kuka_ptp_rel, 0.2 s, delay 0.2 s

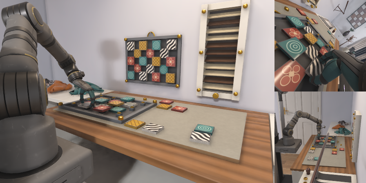R joints -60 38 -26 88 -14 81 131, 416 194 45, -1 -1 -100, 0 -100 1, 51, tips 13 7 105, 17 71 105, 4 72 106. Torso joints 477. Base. Camera -126 -440 270, 82 54 -21, 55 -84 -1

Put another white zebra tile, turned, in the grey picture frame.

PTP_REL {A1 -0.01, A2 -0.43, A3 -0.12, A4 0.13, A5 -0.15, A6 0.21, A7 -0.17}
GRIP(54.4)
SET_thumb({thumb_x -0.1, thumb_y -5.5, thumb_z 0.0})
SET_index({index_x 0.1, index_y 5.3, index_z 0.1})
SET_middle({middle_x 0.0, middle_y 4.1, middle_z 0.1})
